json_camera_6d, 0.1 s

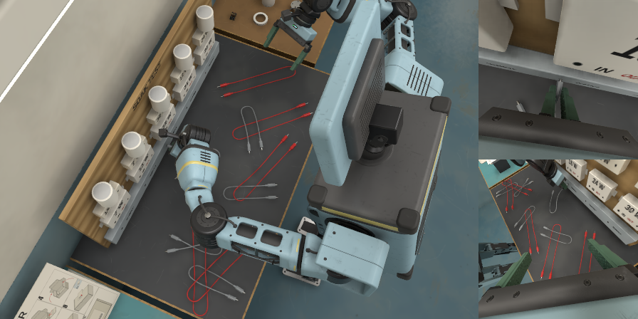R 132 -333 1370, -46 68 56, -69 -68 25, 110. L -227 -42 1490, -46 12 88, 40 -86 33, 11. Base. Camera 1446, 1 -36 -93
{"right": {"position": [0.132, -0.333, 1.370], "rotation": [-0.557, 0.270, -0.786, -0.689, -0.679, 0.255], "gripper": 0.110}, "left": {"position": [-0.227, -0.042, 1.490], "rotation": [-0.791, -0.502, -0.350, 0.399, -0.857, 0.327], "gripper": 0.011}, "base": [0.000, 0.000, 0.000]}

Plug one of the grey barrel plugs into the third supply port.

{"right": {"position": [0.131, -0.333, 1.371], "rotation": [-0.557, 0.270, -0.785, -0.689, -0.679, 0.256], "gripper": 0.110}, "left": {"position": [-0.228, -0.042, 1.490], "rotation": [-0.788, -0.502, -0.356, 0.398, -0.857, 0.327], "gripper": 0.000}, "base": [0.000, 0.000, 0.000]}
